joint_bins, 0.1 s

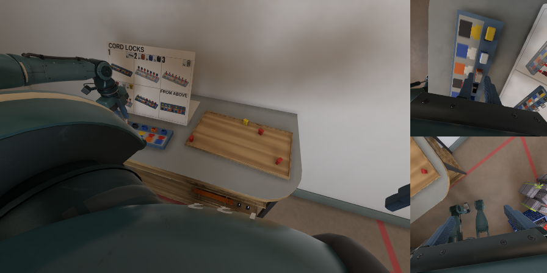R joints 98 50 -76 125 -74 103 -103, 343 -176 1032, 0 0 -100, 0 -100 0, 110. L joints 61 103 -86 86 99 -66 -85, 265 641 829, 0 -1 -100, 92 40 0, 24. Torso joints 355. Base. Head 40 48. Camera 90 50 1281, 52 43 -74, 64 -77 0

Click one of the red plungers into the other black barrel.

128 128 128 128 128 128 128 255 129 129 133 132 126 122 131 55 128 128 128 128 128 128
